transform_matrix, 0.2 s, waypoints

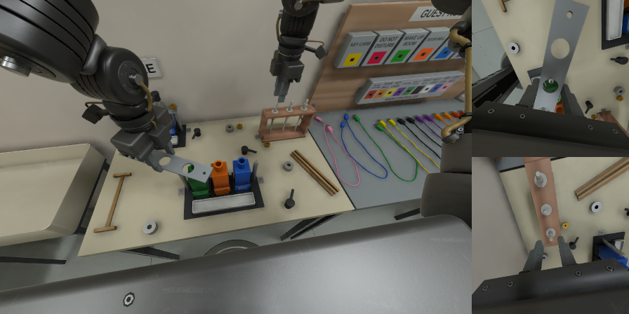R 583 -231 1000, 0 0 -100, -100 -6 0, 29. L 372 134 993, 0 0 -100, 88 -47 0, 43. Base. Camera 123 -11 1315, 58 -9 -81, -15 -99 0
right matrix: 0.059 -0.998 0.000 0.583 -0.998 -0.059 0.000 -0.231 0.000 0.000 -1.000 1.000; gripper: 0.029
left matrix: 0.466 0.885 0.001 0.372 0.885 -0.466 0.005 0.134 0.005 -0.001 -1.000 0.993; gripper: 0.043
base: 0.000 0.000 0.000

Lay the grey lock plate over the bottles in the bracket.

left matrix: 0.272 0.962 -0.001 0.371 0.962 -0.272 -0.003 0.070 -0.003 0.000 -1.000 1.001; gripper: 0.038
